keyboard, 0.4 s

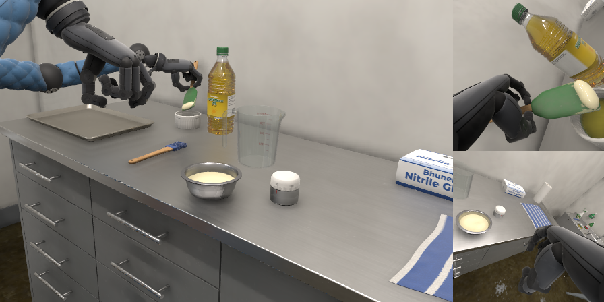R -171 162 668, 0 100 0, 100 0 -7, 19, tips 17 22 108, 26 71 109, 6 44 75, -13 40 66. L -110 281 1499, 44 85 30, -88 47 -4, 3, tips 17 -32 107, 25 -57 109, 6 -45 63, -14 -43 56. Camera 400, 1 32 95, 100 -3 0

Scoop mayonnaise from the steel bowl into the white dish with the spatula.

L> d7 r22 s15 i15 e7 l5 x3
